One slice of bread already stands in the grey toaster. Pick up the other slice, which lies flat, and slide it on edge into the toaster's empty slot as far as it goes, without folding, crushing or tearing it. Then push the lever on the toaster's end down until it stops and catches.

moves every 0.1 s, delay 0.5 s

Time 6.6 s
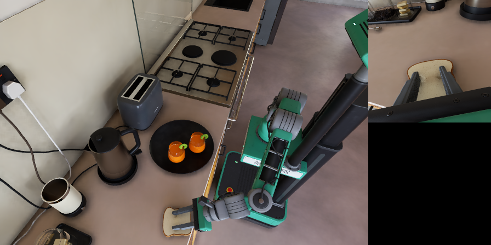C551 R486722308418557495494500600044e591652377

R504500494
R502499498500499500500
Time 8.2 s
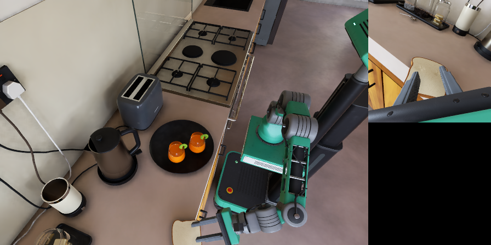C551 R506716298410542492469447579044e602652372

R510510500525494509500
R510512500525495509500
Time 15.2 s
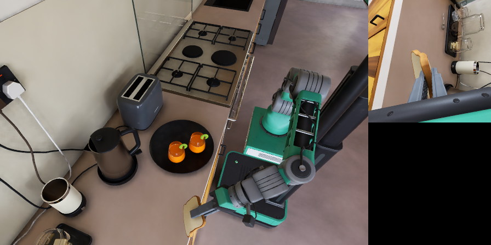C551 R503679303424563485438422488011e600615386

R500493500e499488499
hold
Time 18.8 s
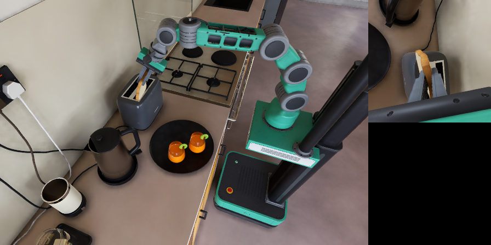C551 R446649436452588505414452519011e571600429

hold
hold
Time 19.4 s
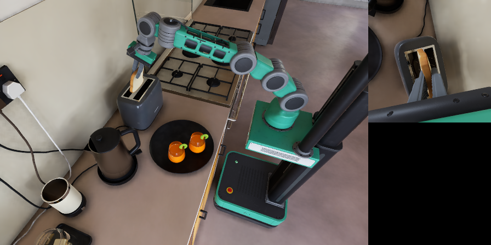C551 R439652449462592510414461531011e552616431

hold
hold
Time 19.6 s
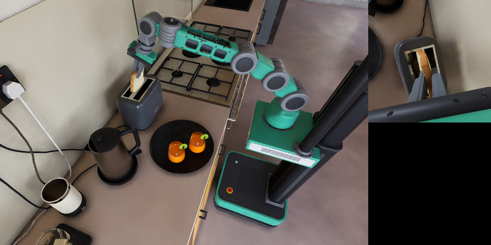C551 R439651449461592510414460531011e552616430

R504506502500500498500
R507513503499500496500
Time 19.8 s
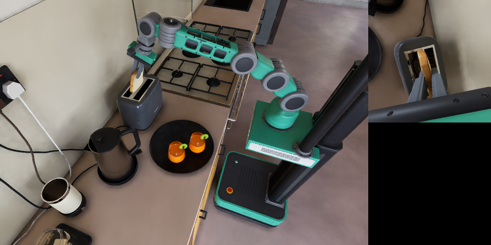C551 R439652449461592510414460531011e552616430

R507518504499500496500
R506519504
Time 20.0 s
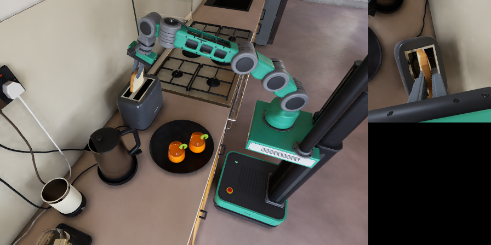C551 R439651449461592510414460531011e552616430

R504519503500500499500
R502517502499500499500
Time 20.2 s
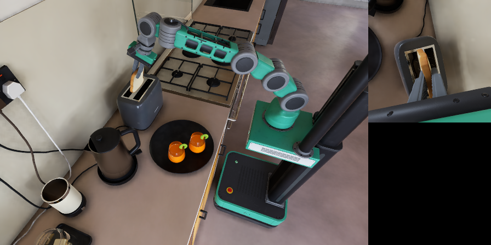C551 R439651449461592510414460531011e552616430

R500516501499500498500
R500515500499500496500
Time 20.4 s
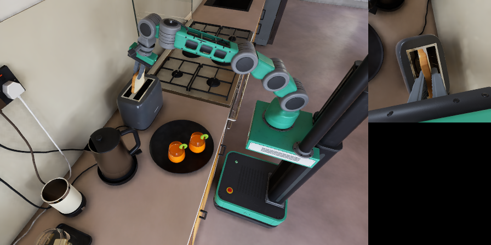C551 R440654449464593510413463531011e553616431

R501514499498500495500
R501515499498500495500
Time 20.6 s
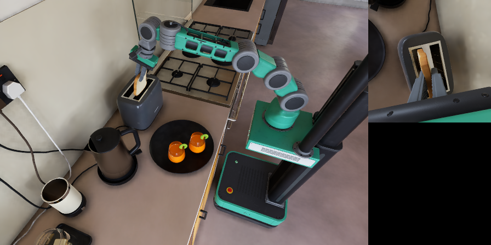C551 R441658450466593510412464531011e554614432

R501515501499500495500
R501514500499500497500
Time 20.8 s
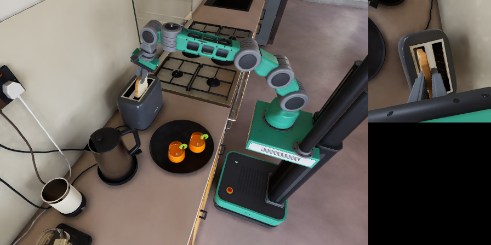C551 R442662451466594510412465532011e555614432

R500515499499500498500
R501513500
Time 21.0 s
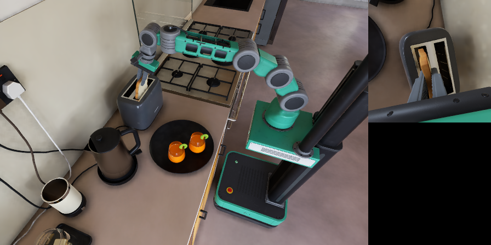C551 R442665451469595509411468532011e554616433

R500513501
R500511500
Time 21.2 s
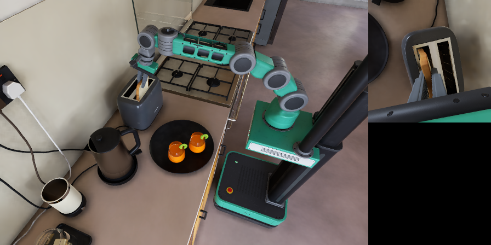C551 R442669450473596508410472532011e552618433

R501506500
hold
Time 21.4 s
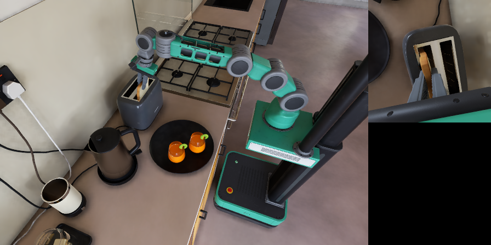C551 R442672450475597507409474532011e550621433

hold
hold
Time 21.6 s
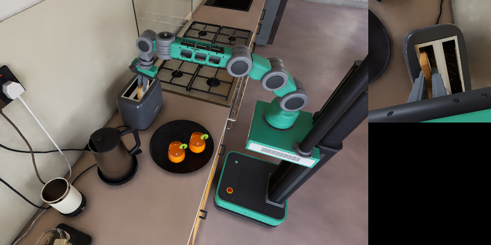C551 R443675450476597507409475533011e550621434

hold
R500500500500500500519
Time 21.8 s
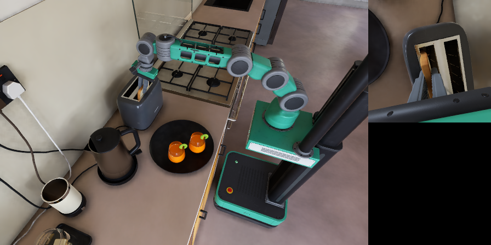C551 R442677450476597507409475533011e550621434

hold
hold
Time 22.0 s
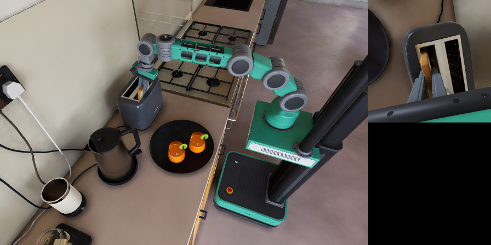C551 R443677450476597507409475533011e551621434

hold
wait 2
R500497500
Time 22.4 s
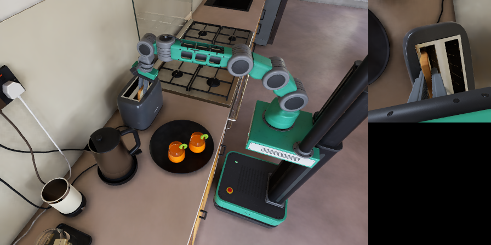C551 R443678450476597507409475533011e551621434

R501491500
R502483501
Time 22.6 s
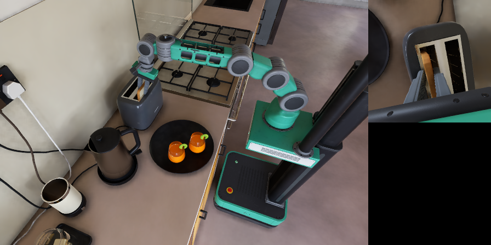C551 R443678450476597507409475533024e551621434

R503477502501500501500
R504475505
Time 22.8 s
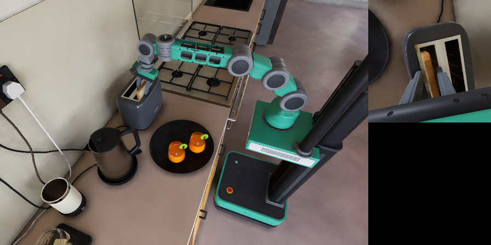C551 R442678450476597507409475533030e551621434

R506475508501501502500
R506482508
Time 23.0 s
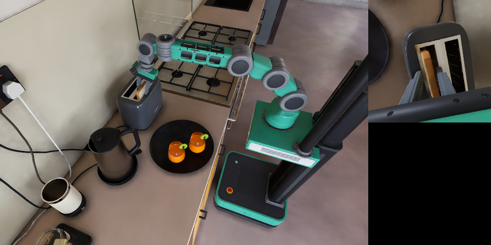C551 R443677450476597507409475533030e550621434

R504491505
hold
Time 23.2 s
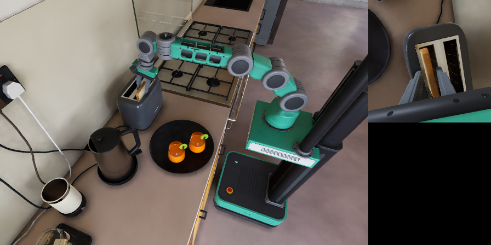C551 R443674450476597507409475532030e550621434

R500501500
hold
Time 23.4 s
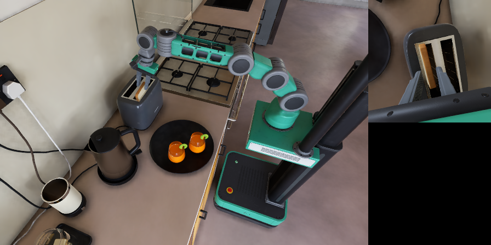C551 R444668451475597507409474532030e551619433

hold
hold
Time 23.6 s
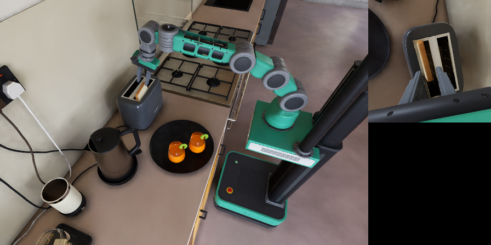C551 R445664453473596508410472533030e552617434

R504501515501497504495
R508502529503495508500
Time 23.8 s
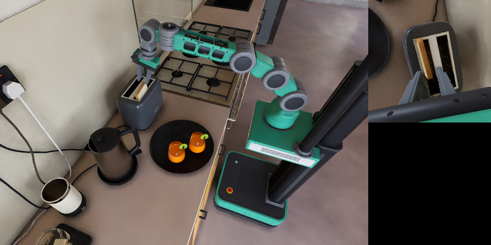C551 R445664453474596508410473533030e552617434

R514501539503493510500
R514503544503491511500
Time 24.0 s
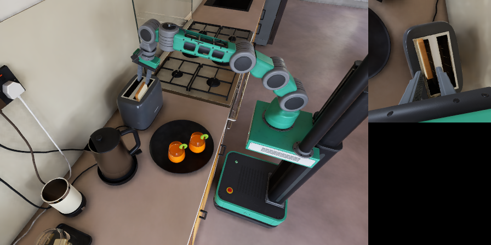C551 R445664453474596508410473533030e552617434

R513505549503490513500
R512505551503489516495
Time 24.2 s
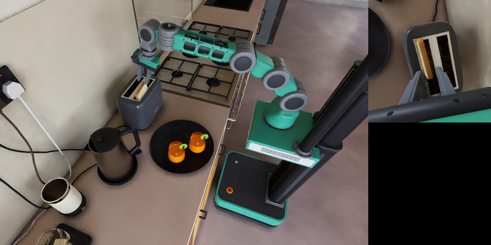C551 R445664453474596508410473533030e552617434

R506508544503487518500
R499512537502486518495
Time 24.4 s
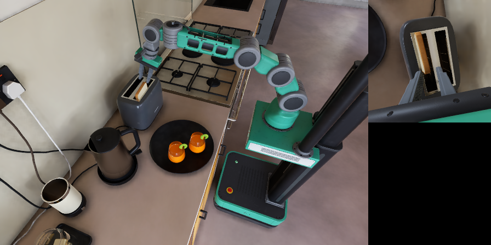C551 R446664459468594509410467529030e559612437

R495513532501486518500
R495513529500487517495
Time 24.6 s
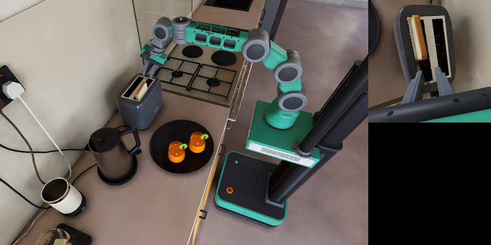C551 R449665468461592509411460522025e566607440

R495517521500488515500
R495522513500489513497
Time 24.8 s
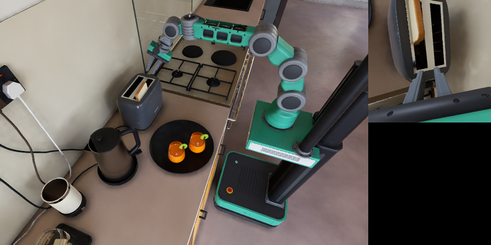C551 R452666479450586508415450515020e573604444

R495526505499491510500
R496526501499494506497
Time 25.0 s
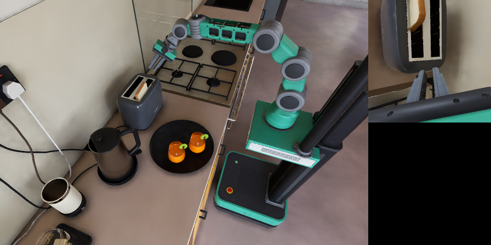C551 R452669487439579503421439505015e577604448

R498527500500496503500
R499526500500498502500
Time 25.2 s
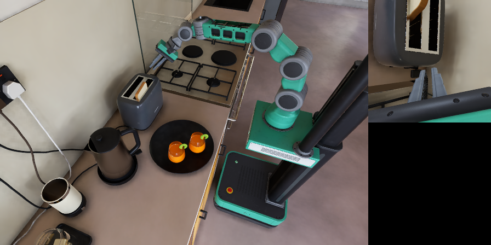C551 R450671493430571497429430498010e578606453

R500525500
R501526500
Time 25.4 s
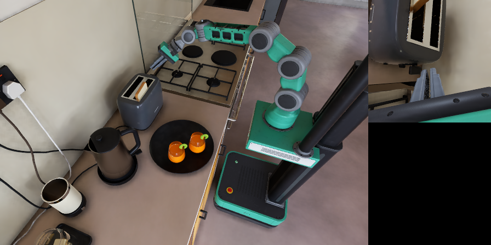C551 R449676496424565491436424492004e577610458

R501527500
R501525500
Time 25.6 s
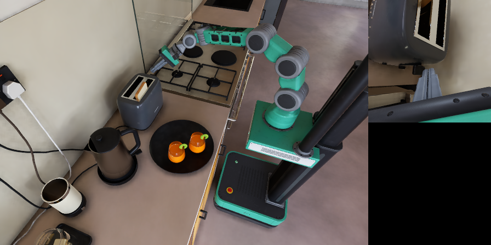C551 R449681496422561487440421490000e575613461

R500520500
R500516500
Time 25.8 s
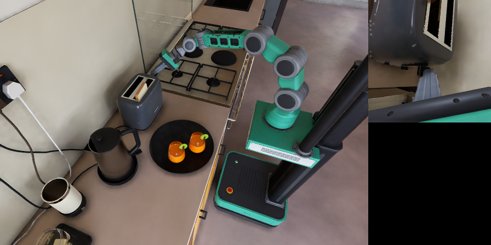C551 R448687496421560486441420489000e574616462

R500513500
R500509500
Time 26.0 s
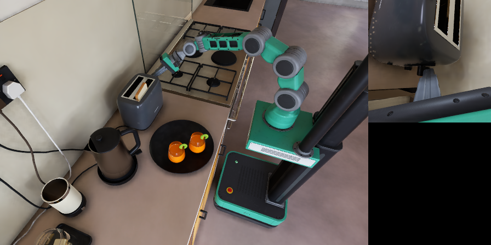C551 R448692496421559486442420489000e573617463

R500508500
R500507500
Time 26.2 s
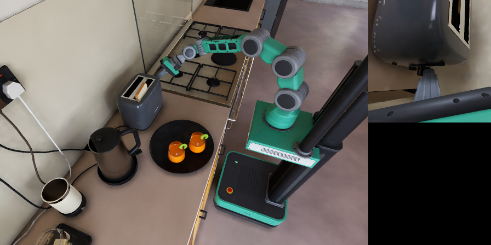C551 R448697496421559486442419489000e572620464

R500506500
hold
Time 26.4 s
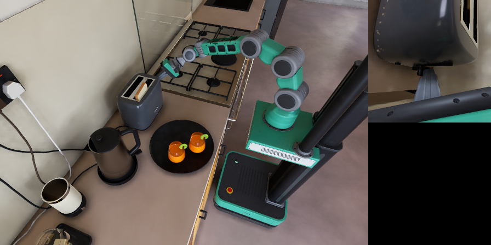C551 R448701496421560486441420489000e572621464

hold
hold
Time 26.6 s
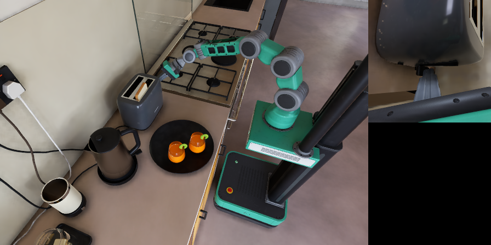C551 R448703496421560486441420489000e571622465

hold
R502491502500500499540
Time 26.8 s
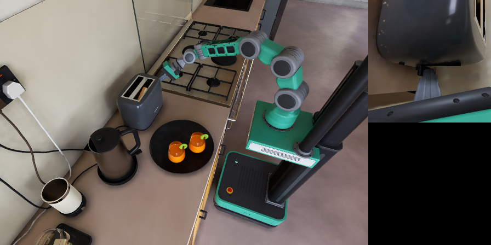C551 R448703496421559486442419489000e571622465

R505476503500499499540
R511460504500495500540
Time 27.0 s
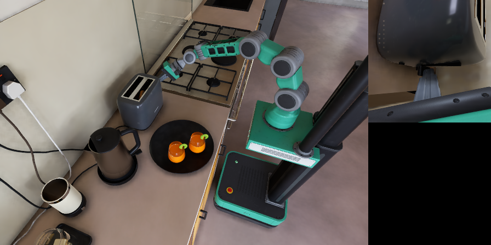C551 R448703496421559486442419489000e571623465

R515454504500492500540
R518453505499490500540
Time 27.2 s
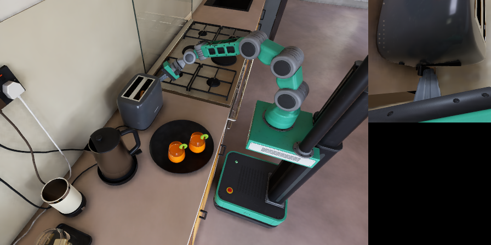C551 R448703496420559486442419489000e571623465

R519452505499488500540
R519455504499488500540
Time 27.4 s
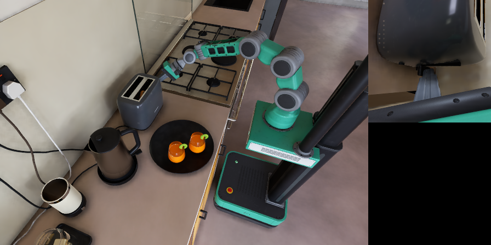C551 R449703496421559486442420489000e571622465

R516461504499490500540
R513468503499491501540
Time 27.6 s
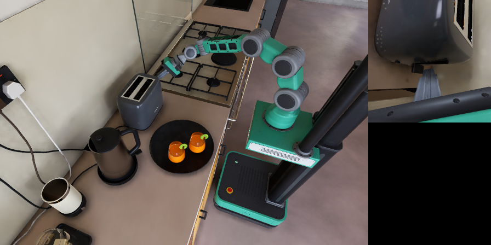C551 R451694497421559483442419487003e574619465

R511476502499493501532
R507487501499496500500
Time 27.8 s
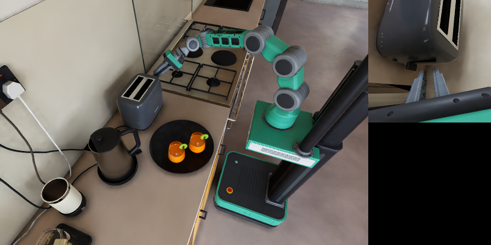C551 R454685498422559478443419484021e576616466

hold
R500499499500499500500
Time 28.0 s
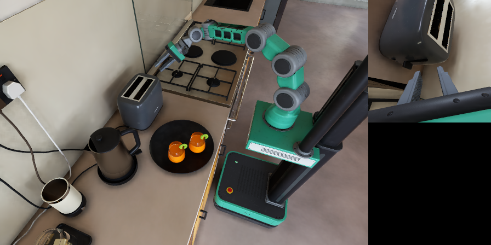C551 R458675499424559472445419480039e578616469

hold
R500500500
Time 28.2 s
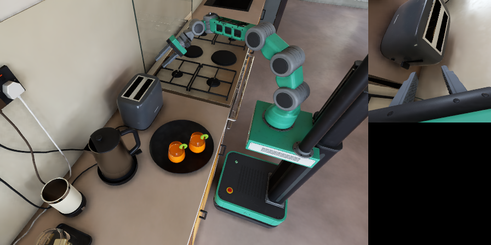C551 R461668500426558467447419476057e578616472

hold
hold
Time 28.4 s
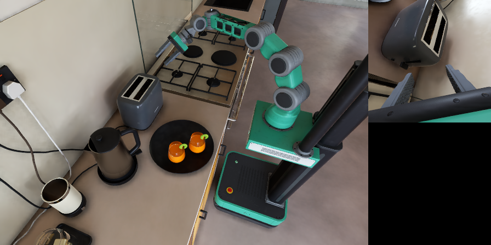C551 R463665500427558465447419475075e578617474

hold
hold
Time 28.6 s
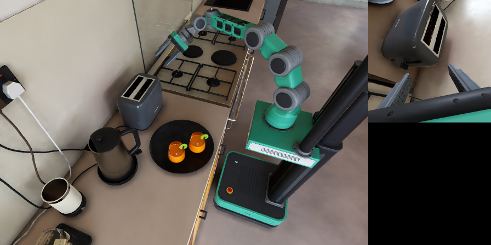C551 R463665500427558464447419475080e578617474

hold
hold
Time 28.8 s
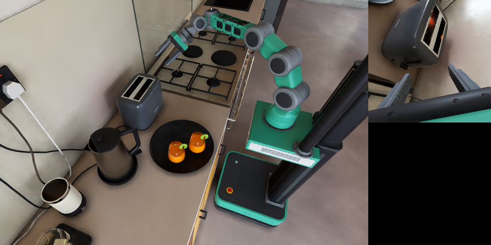C551 R463665500427558464448419475080e578617474

hold
hold
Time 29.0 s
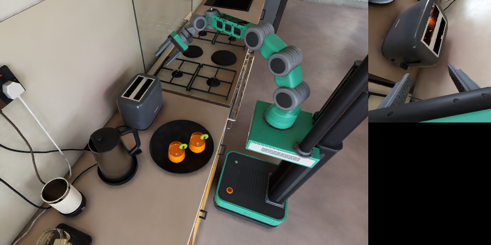C551 R463665500427558464448419475080e578617474

hold
hold
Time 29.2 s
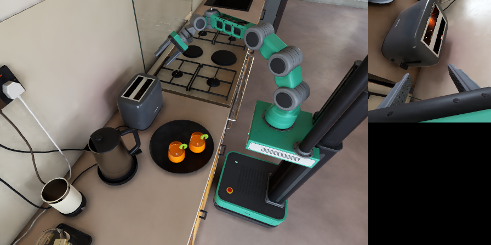C551 R463665500427558464448419475080e578617474

hold
hold
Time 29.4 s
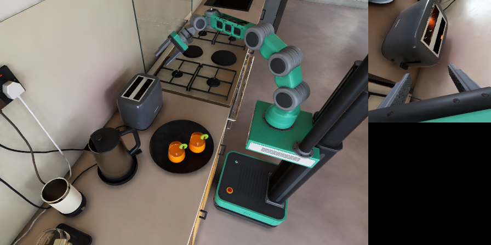C551 R463665500427558464448419475080e578617474

done
